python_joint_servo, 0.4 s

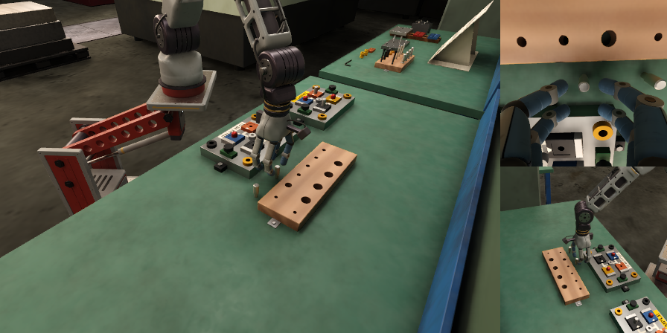R joints 55 37 103 0 40 72, 602 -454 42, -1 1 -100, -59 -80 0, 37, tips 18 -26 146, 18 27 147, -18 27 147, -18 -26 147. Torso joints 414. Base. Camera 553 -1070 503, -1 79 -61, 100 3 2
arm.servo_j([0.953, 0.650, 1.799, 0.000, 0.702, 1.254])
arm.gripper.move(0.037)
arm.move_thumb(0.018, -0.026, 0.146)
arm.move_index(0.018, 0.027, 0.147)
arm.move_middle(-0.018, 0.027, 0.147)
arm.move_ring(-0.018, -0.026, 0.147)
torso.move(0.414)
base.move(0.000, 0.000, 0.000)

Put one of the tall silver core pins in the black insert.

arm.servo_j([0.953, 0.659, 1.802, 0.000, 0.688, 1.254])
arm.gripper.move(0.012)
arm.move_thumb(0.018, -0.016, 0.145)
arm.move_index(0.018, 0.014, 0.145)
arm.move_middle(-0.018, 0.014, 0.145)
arm.move_ring(-0.018, -0.014, 0.145)
